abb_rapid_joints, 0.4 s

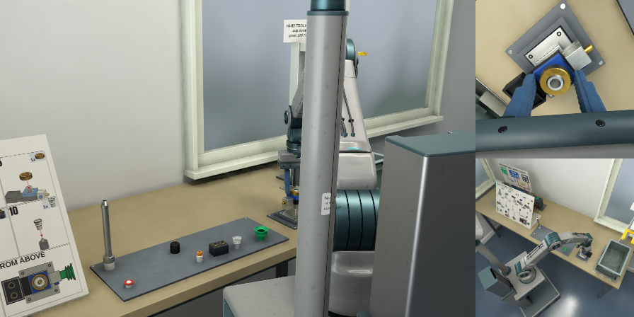R joints 18 42 5 87 -5 51 2, 618 -147 88, 0 -1 -100, 22 97 -1, 45. Torso joints 500. Base. Camera -665 463 610, 91 -30 -29, -31 -95 1
MoveAbsJ [17.7,41.7,4.7,87.4,-4.7,51.0,1.7], vmax, fine, tool0;
g_MoveTo 45.3;
Set_torso [499.6];
Set_base [0.0,0.0,0.0];

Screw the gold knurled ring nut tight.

MoveAbsJ [25.8,42.6,16.8,87.5,-15.0,51.9,-42.1], vmax, fine, tool0;
